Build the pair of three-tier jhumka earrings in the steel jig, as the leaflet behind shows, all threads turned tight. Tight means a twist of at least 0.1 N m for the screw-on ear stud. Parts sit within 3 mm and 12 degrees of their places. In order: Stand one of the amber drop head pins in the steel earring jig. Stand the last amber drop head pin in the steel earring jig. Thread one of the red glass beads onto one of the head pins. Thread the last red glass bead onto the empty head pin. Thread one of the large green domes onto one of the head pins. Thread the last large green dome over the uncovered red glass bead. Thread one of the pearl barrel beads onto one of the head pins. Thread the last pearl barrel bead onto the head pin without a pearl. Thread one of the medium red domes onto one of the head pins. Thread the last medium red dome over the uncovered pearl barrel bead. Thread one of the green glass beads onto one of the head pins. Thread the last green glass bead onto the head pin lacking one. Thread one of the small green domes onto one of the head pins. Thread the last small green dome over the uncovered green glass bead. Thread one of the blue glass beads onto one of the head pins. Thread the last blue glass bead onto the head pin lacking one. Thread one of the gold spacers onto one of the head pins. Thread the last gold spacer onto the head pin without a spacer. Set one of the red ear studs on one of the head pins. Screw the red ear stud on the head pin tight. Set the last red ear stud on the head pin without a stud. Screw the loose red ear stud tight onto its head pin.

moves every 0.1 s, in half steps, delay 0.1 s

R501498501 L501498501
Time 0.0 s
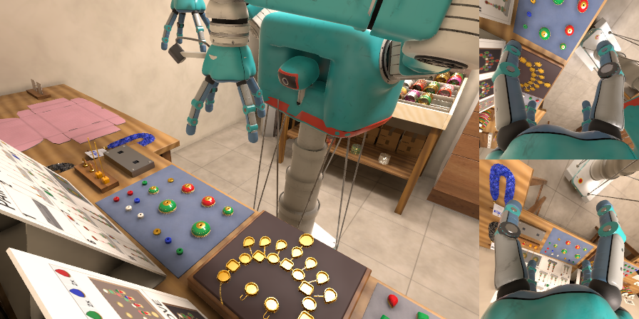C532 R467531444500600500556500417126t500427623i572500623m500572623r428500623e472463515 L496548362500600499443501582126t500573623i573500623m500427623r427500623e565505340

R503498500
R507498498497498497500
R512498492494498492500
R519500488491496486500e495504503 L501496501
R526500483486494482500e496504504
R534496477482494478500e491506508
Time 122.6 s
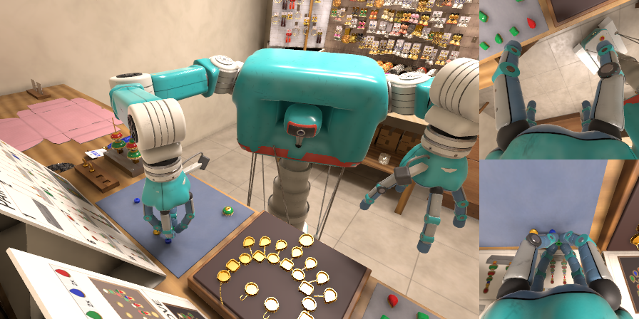C532 R469595344500600500509500400008t500490623i509500623m500511623r488500623e436553408 L575577337501600500403501524126t500573623i573500623m500427623r427500623e641544361

R433448596e428468583
R433448599
R435448597
R433448596
R433448596
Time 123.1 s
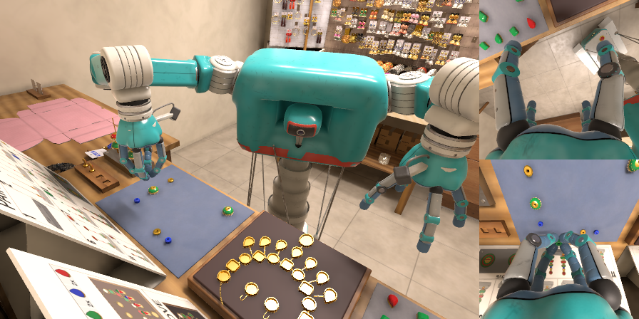C532 R452581370500600499509499400008t500490623i509500623m500511623r488500623e418546432 L575577337501600500403501524126t500573623i573500623m500427623r427500623e641544361

R435452597501498501500
R433458599
R431466599
R428474602
R431482602
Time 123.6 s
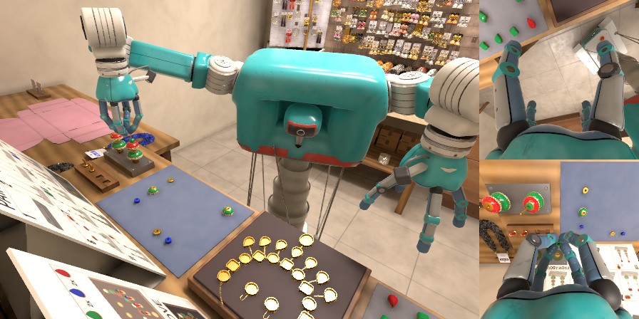C532 R433570396500600500510500401008t500490623i509500623m500511623r488500623e410538462 L575577337501600500403501524126t500573623i573500623m500427623r427500623e641544361

R433486599
R437488591
R453494568
R471500541
R486504519
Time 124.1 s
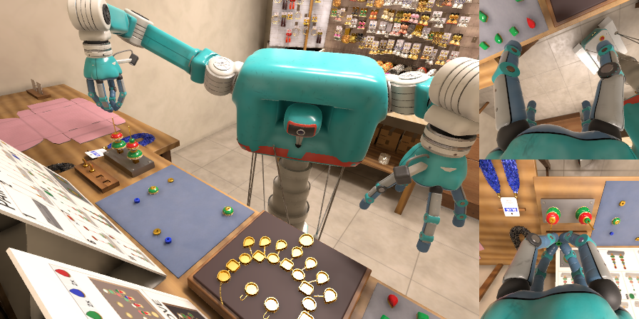C532 R416567420500600500510500401008t500490623i509500623m500511623r488500623e416528492 L575577337501600500403501524126t500573623i573500623m500427623r427500623e641544361

R495504506
R500502500
hold
hold
R500498503
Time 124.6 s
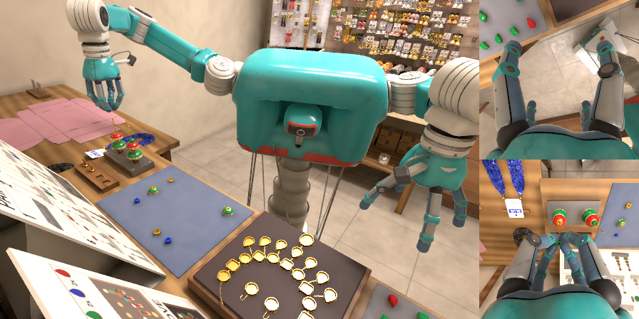C532 R414568422500600500510500401008t500490623i509500623m500511623r488500623e418527494 L575577337501600500403501524126t500573623i573500623m500427623r427500623e641544361

hold
hold
R501498501
R501502501
R503506503
R503508503
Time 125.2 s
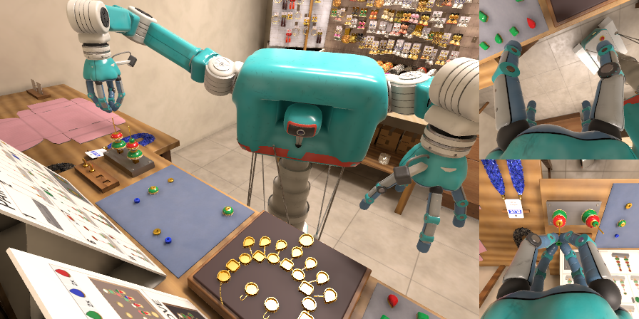C532 R414569422500600500510500401008t500490623i509500623m500511623r488500623e418526494 L575577337501600500403501524126t500573623i573500623m500427623r427500623e641544361

R501508501
R499508501
R500508503
R501506501
R501506501
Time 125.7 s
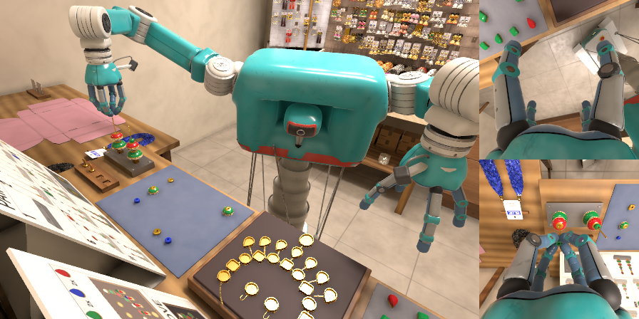C532 R415572423500600500510500401008t500490623i509500623m500511623r488500623e418526495 L575577337501600500403501524126t500573623i573500623m500427623r427500623e641544361

R500506500500502500500
R499506501
R501506501
R501502501
hold
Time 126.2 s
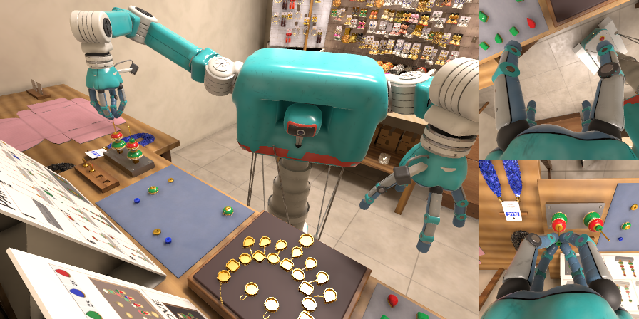C532 R415574423500600500509500400008t500490623i509500623m500511623r488500623e418526495 L575577337501600500403501524126t500573623i573500623m500427623r427500623e641544361

hold
R500506503
R500518503
R501534501e497506503
R500542500
R500536500
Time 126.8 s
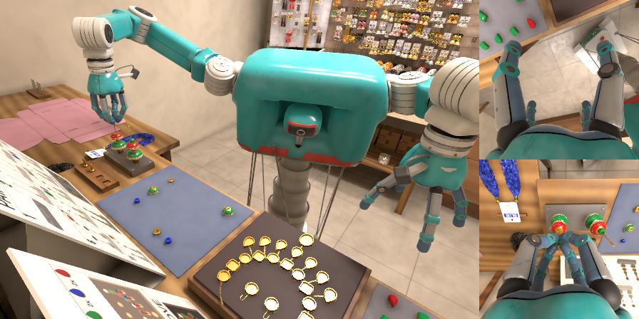C532 R415579423500600500509500400008t500490623i509500623m500511623r488500623e418527495 L575577337501600500403501524126t500573623i573500623m500427623r427500623e641544361

R500524503
R500510503
hold
hold
Ri496499498m500492496r504499498
Rt500497502i504499502m500501501r496499502
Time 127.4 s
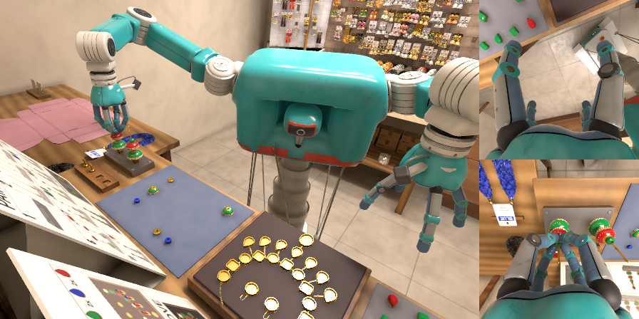C532 R415585423500600500509500400008t500490623i509500623m500511623r488500623e418527495 L575577337501600500403501524126t500573623i573500623m500427623r427500623e641544361

Rt500480506i533500507m500524506r473500507
Rt500453504i566500498m500548504r432500497
Rt500449500i573500489m500552500r425500486
Rt500463497i556500483m500539497r447500484
Rt500478495m500525494r474500487
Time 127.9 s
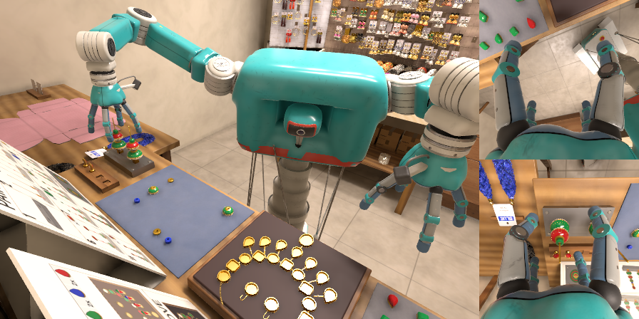C532 R415585423500600500509500400098t500444628i573500624m500555628r425500623e418527495 L575577337501600500403501524126t500573623i573500623m500427623r427500623e641544361

Rt500488496i513500491r489500492
Rt500492497r491500493
R501496501t500502499i506500495m500499499
R500484500t500512499m500489499
R500466500t500512500
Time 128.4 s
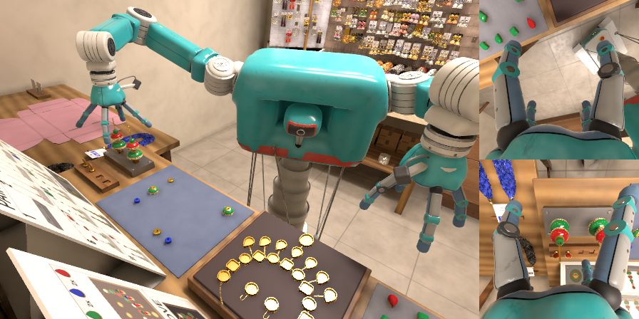C532 R415584423500600500509500400126t500430624i594500611m500570624r405500610e418527495 L575577337501600500403501524126t500573623i573500623m500427623r427500623e641544361

R500440503t500511499m500490499r499500499
R503424500t500507500m500489500
R520434480t500505500m500488500
R539456457t500504500m500488500
R557482433t500505500m500488499
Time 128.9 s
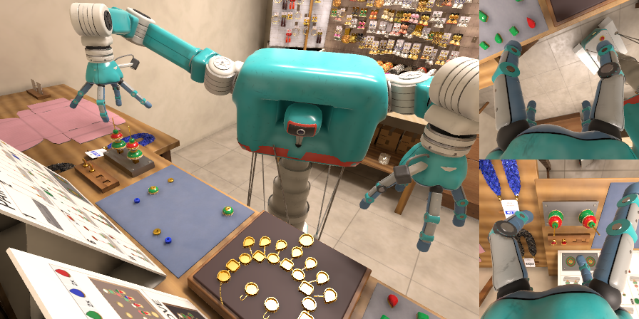C532 R417569420500600500509500400094t500445623i596500609m500552623r404500609e417527493 L575577337501600500403501524126t500573623i573500623m500427623r427500623e641544361

R573498418t500507500m500488496
R580504410t500508500m500488492
R581506409t500508500m500487489
R579518412t500508498m500488492e502528384
R572536419t500508495m500489495
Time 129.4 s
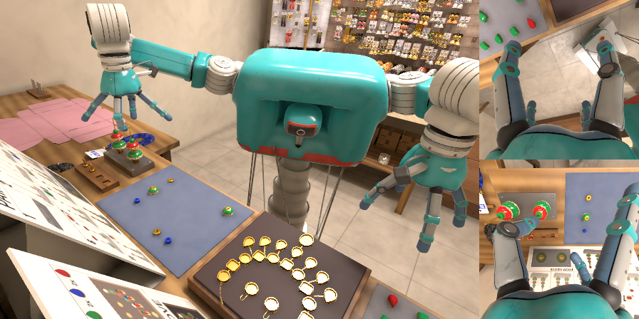C532 R437570396500600500509500400064t500455623i596500609m500533614r404500608e410537463 L575577337501600500403501524126t500573623i573500623m500427623r427500623e641544361

R556566440t500510492m500496498
R537594461t500512490m500496499
R523608477t500512493
R513602485t500509496
R507576493t500504500
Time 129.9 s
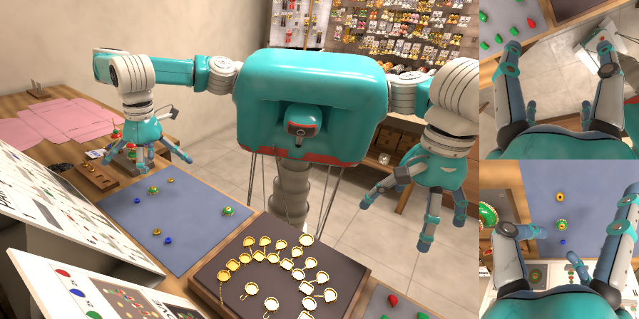C532 R449592383500600501509501400040t500472612i596500609m500525611r404500608e412547445 L575577337501600500403501524126t500573623i573500623m500427623r427500623e641544361

R504546498t500496502i499500501m500495498r502500502
R501522501t500493501i500500499m500499500r499500500
R501510501t500503498
Rm500502501
R500500503t500506498i503500497
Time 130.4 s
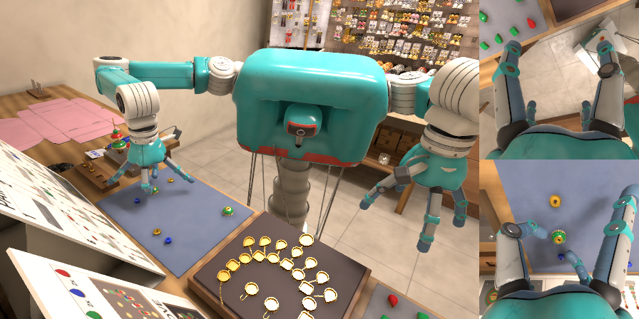C532 R450602382500600500509500400038t500472612i594500611m500523611r404500609e411553444 L575577337501600500403501524126t500573623i573500623m500427623r427500623e641544361

Ri503500497
hold
hold
R500512503t500504500m500495500r499500499
R500528503i503500497
R500528503t500504500m500495500
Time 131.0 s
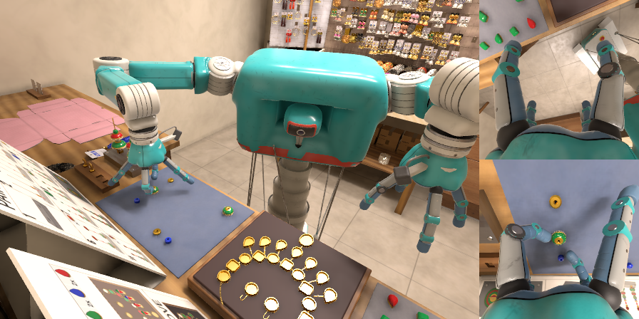C532 R450604383500600500509500400034t500476611i593500611m500523611r405500609e411553444 L575577337501600500403501524126t500573623i573500623m500427623r427500623e641544361

R500518503t500503500m500495500
R500508503t500503500m500495500
R500502500t500503500m500495500
R500502500t500503500m500495500
Rt500500499i503500497m500498498r499500499
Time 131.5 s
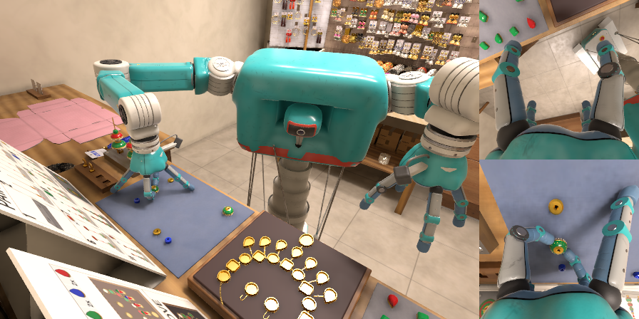C532 R450609383500600500509500400021t500482611i593500612m500516611r405500610e411555444 L575577337501600500403501524126t500573623i573500623m500427623r427500623e641544361

Rt500502498i501500499m500495497r501500501
Rt500503498i497500502m500495496r505500504
Ri495500504m500494497r507500505
R500500503500500500500i494500505
Ri494500505r505500504
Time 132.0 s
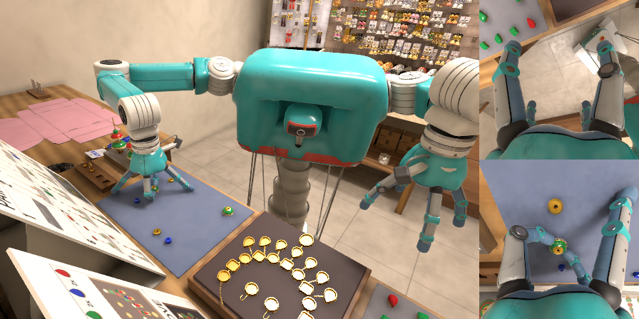C532 R450609383500600500510500400020t500482610i592500612m500515610r407500611e411555444 L575577337501600500403501524126t500573623i573500623m500427623r427500623e641544361

R499498501
R499494501
R499480501
R500460503t500504498i495500504r505500504
R501428501r506500504
R501398501
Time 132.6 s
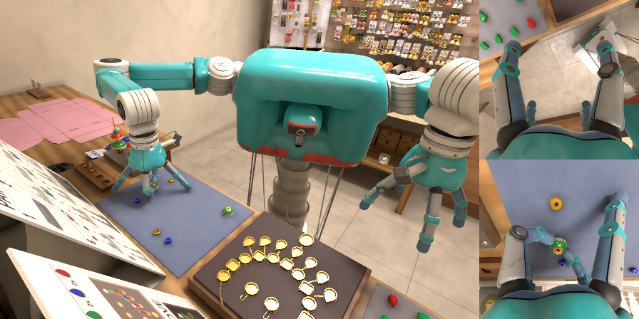C532 R449605383500600500510500400020t500482610i586500617m500515610r411500615e411554445 L575577337501600500403501524126t500573623i573500623m500427623r427500623e641544361

R500382503e508450494
R497380506r503500502
R487392521r504500502
R474416538
R453452568
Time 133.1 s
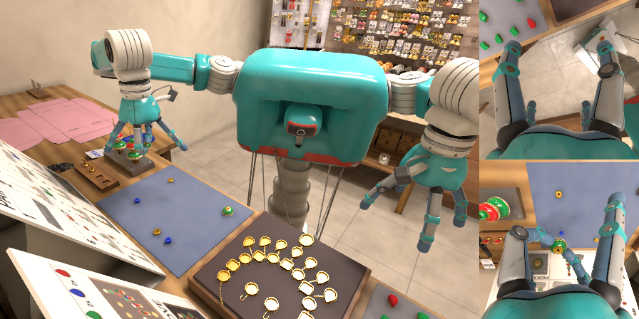C532 R448576384500600500510500400020t500482610i585500618m500515610r417500619e413542445 L575577337501600500403501524126t500573623i573500623m500427623r427500623e641544361

R437482589r503500501
R432498597
R439504590r503500501
R461514559r503500501
R481522531
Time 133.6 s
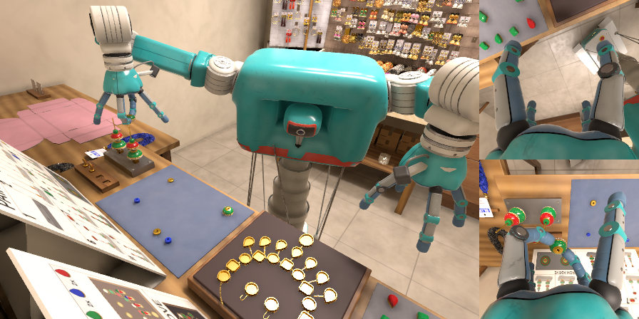C532 R433570406500600500509500400020t500482610i585500618m500515610r422500621e410535473 L575577337501600500403501524126t500573623i573500623m500427623r427500623e641544361

R492518512
R497508503
R500502500
hold
hold
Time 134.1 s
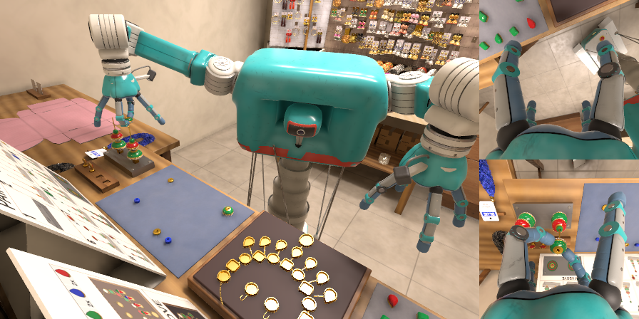C532 R430575410500600500510500400020t500482610i585500618m500515610r424500621e411533479 L575577337501600500403501524126t500573623i573500623m500427623r427500623e641544361

hold
R501498501
R501500499
R501504499
R500506500
R500508503
R500508503
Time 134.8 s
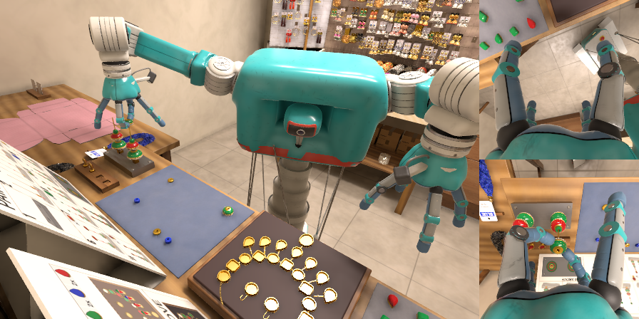C532 R430576409500600500510500400020t500482610i585500618m500515610r424500621e411533479 L575577337501600500403501524126t500573623i573500623m500427623r427500623e641544361

R501506501
hold
hold
hold
R500512503
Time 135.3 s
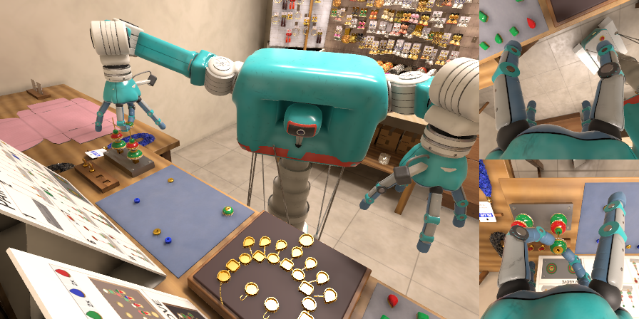C532 R430578409500600500510500400020t500482610i585500618m500515610r424500621e411533479 L575577337501600500403501524126t500573623i573500623m500427623r427500623e641544361

R500528503
R499534501
R500532500
R501520501
hold
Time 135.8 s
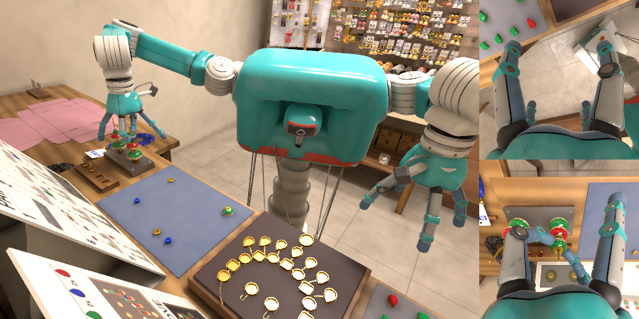C532 R430585409500600500510500400020t500482610i585500618m500515610r424500621e411534479 L575577337501600500403501524126t500573623i573500623m500427623r427500623e641544361

hold
hold
Rt500502499m500497499
R500494500t500500501m500499500
R500492500t500498500m500501500
R501488501t500497500m500503500
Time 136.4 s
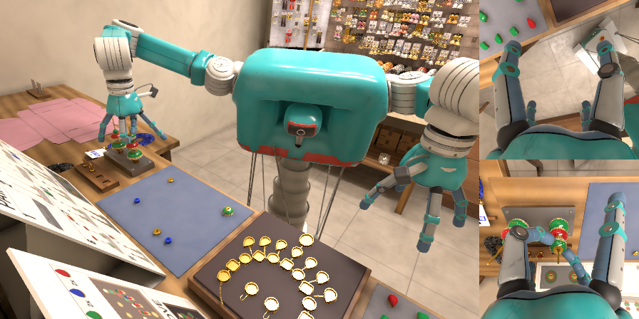C532 R430585409500600500510500400021t500481611i585500618m500516611r424500621e411534479 L575577337501600500403501524126t500573623i573500623m500427623r427500623e641544361

R500478503t500496499m500504499
R500464503t500495500i503500498m500507500r494500497
R500442503t500497500i506500496r489500494
R506426500i508500494r485500491
R523436486500498500500i507500494m500503500
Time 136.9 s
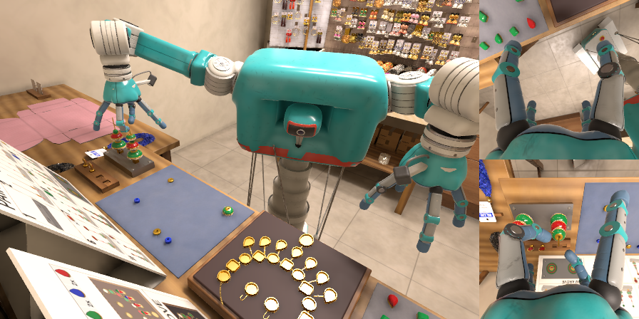C532 R430575409500600500509500400033t500476611i588500615m500522611r418500618e411533479 L575577337501600500403501524126t500573623i573500623m500427623r427500623e641544361

R548460470500496500500i506500495r492500494
R572486452500494500500i503500497m500501500r494500496e495518410
R590504441500494500500i506500495e501520394
R600516436500492500500i503500497r497500497e512522382
R600528436500492500500r498500498
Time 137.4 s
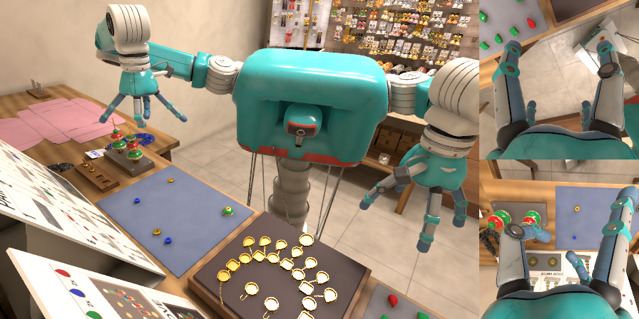C532 R448570398500600500514500401035t500476611i593500611m500524611r405500610e410537460 L575577337501600500403501524126t500573623i573500623m500427623r427500623e641544361

R596540438500494500500i503500497
R592546442499494499500i503500497
R590550444499492499500
R592552442499492499500
R592554442499492499500
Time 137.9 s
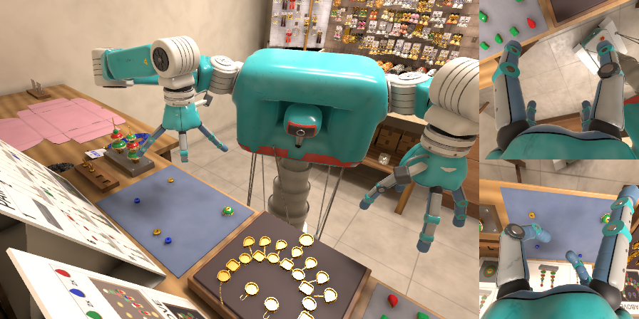C532 R473582381500600500521500402035t500476611i593500612m500524611r404500608e419545430 L575577337501600500403501524126t500573623i573500623m500427623r427500623e641544361

R589554443500494500500
R582554447500494500500
R574554453499494499500
R547548472
R521536489497498500500
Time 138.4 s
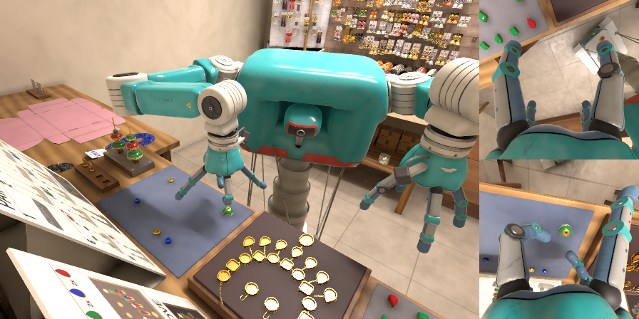C532 R495598366500600501527501404035t500476611i592500612m500524611r404500608e436554409 L575577337501600500403501524126t500573623i573500623m500427623r427500623e641544361

R504522498
R501510501
hold
hold
R499498501
hold
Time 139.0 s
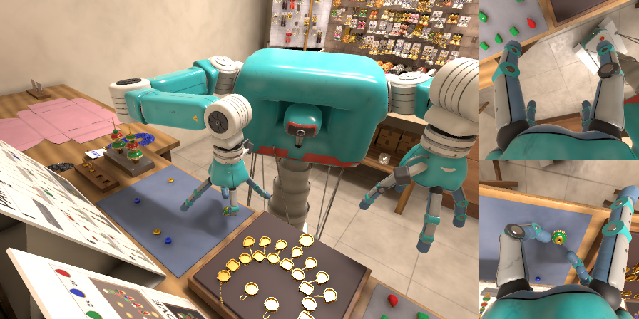C532 R496602366500600500527500404035t500476611i592500612m500524611r404500608e438557407 L575577337501600500403501524126t500573623i573500623m500427623r427500623e641544361

hold
hold
R500514503t500505500m500496500
R500528503
R501528501501500499500m500495500
R501518501t500503500m500495500
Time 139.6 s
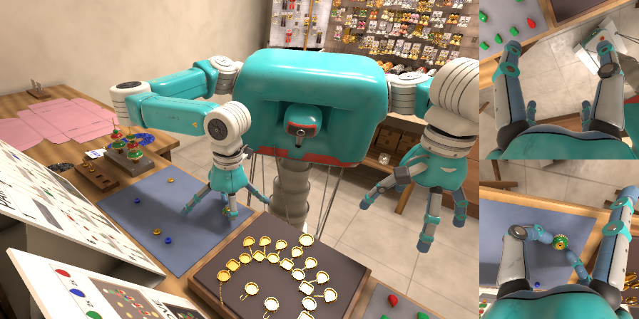C532 R496607366500600500527500404028t500480611i592500612m500521611r404500608e437559408 L575577337501600500403501524126t500573623i573500623m500427623r427500623e641544361

R501510501t500503500m500495500
Rm500495500
Rt500501501m500498501
R500502503t500500499i503500497m500498499r501500501
R500502503t500502498i501500499m500495497r504500503
Ri497500502r505500504
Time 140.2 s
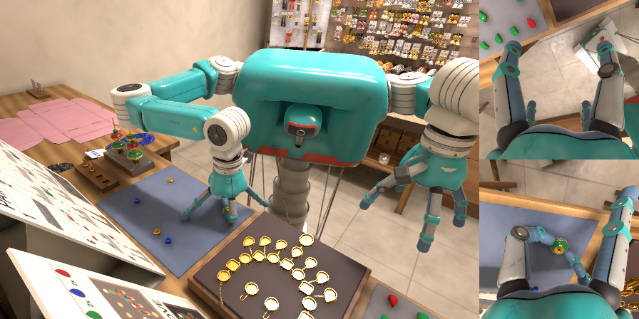C532 R496609366501600500527500404021t500482611i592500612m500517611r404500608e437561408 L575577337501600500403501524126t500573623i573500623m500427623r427500623e641544361

Rt500503499i496500503m500494497r505500504
Ri496500503r505500504
Rt500503499i498500502m500495498
R500498503
R500492503
R499478504e500482500
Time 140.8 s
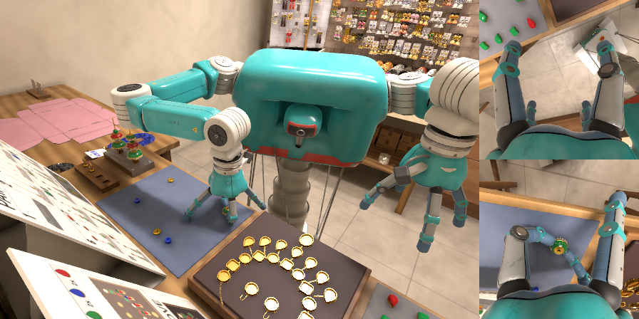C532 R496609366500600500527500404020t500483610i585500617m500516610r406500610e437561408 L575577337501600500403501524126t500573623i573500623m500427623r427500623e641544361

R493462507t500504498i499500501m500494497r505500504
R469444523500502500500i498500501r506500504
R443430543500504500500
R424426555500506500500i499500500r506500504
R416428561500506500500r506500503
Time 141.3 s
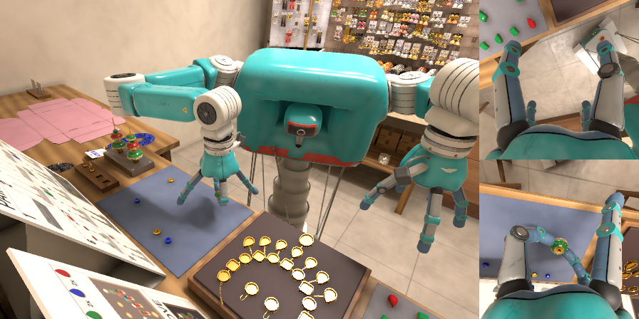C532 R490598370500600500526500403020t500483610i582500619m500516610r414500616e431554413 L575577337501600500403501524126t500573623i573500623m500427623r427500623e641544361

R413432562500506500500r506500503
R413432562501506501500r506500503
R414432563501506501500
R413434564
R409444566500506500500r503500502
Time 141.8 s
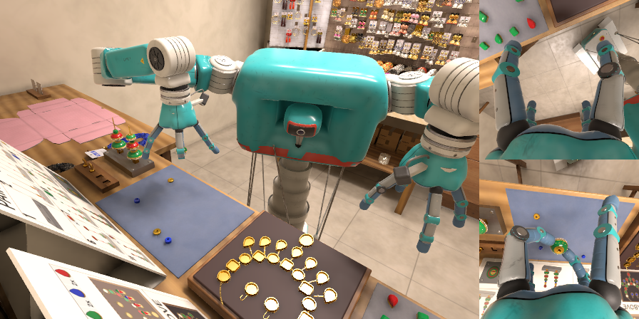C532 R466579387500600500520500402020t500483610i580500621m500516610r421500620e416544436 L575577337501600500403501524126t500573623i573500623m500427623r427500623e641544361

R405456568501506501500
R401474569501506501500
R399486571500506500500
R398494572500506500500
R398498572501506501500
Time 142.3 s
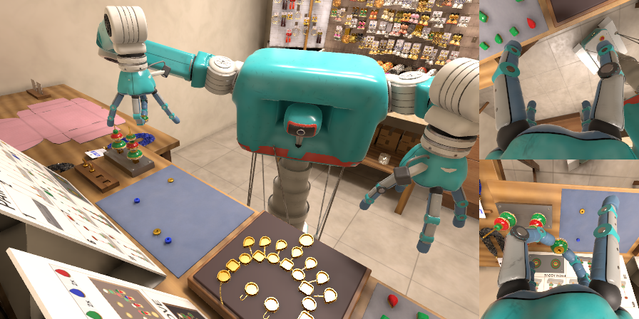C532 R440570405501600500515500401020t500483610i580500621m500516610r424500622e410536469 L575577337501600500403501524126t500573623i573500623m500427623r427500623e641544361

R403500569500506503500
R412504563499504501500e535468584
R439512545500504500500
R469520523
R488518508
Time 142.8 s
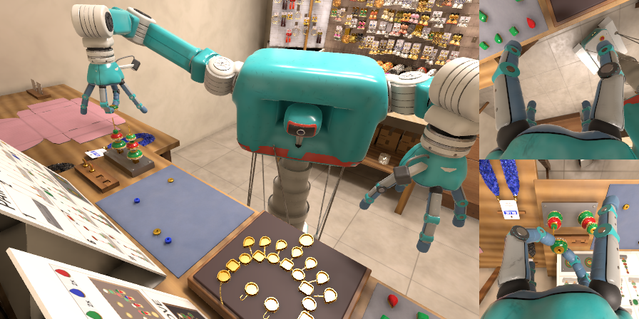C532 R416571422501600500510499400020t500483610i580500621m500516610r424500622e417527494 L575577337501600500403501524126t500573623i573500623m500427623r427500623e641544361

R499510501
R501504501
hold
hold
hold
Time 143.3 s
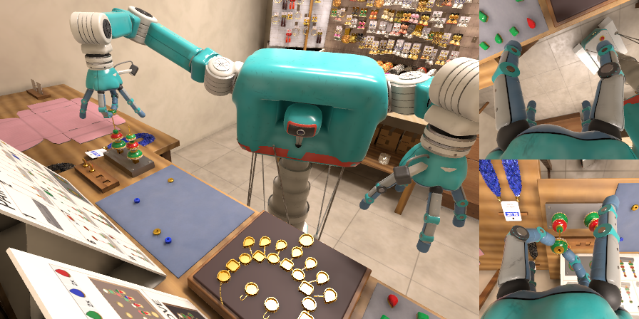C532 R414575423500600500510500400020t500483610i580500621m500516610r424500622e418526495 L575577337501600500403501524126t500573623i573500623m500427623r427500623e641544361

R499498501
R499500501
R499502501
R499506501
R499508501
R500508503
R501506501
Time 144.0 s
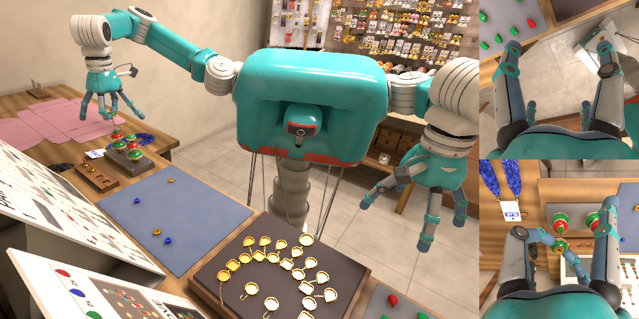C532 R414576423500600500510500400020t500483610i580500621m500516610r424500622e418526495 L575577337501600500403501524126t500573623i573500623m500427623r427500623e641544361

hold
R499496501
R499496501
hold
R501498501
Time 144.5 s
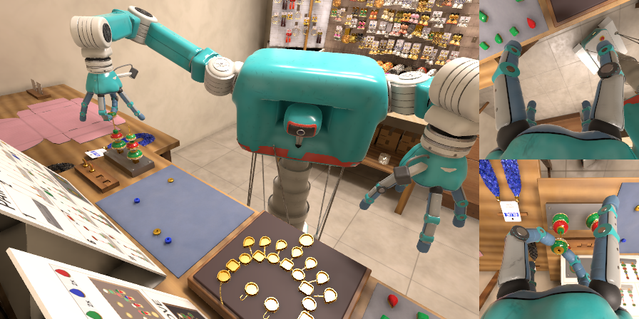C532 R414577423500600500510500400019t500483610i580500621m500516610r424500622e418526495 L575577337501600500403501524126t500573623i573500623m500427623r427500623e641544361

hold
hold
hold
R501494501
R500492500
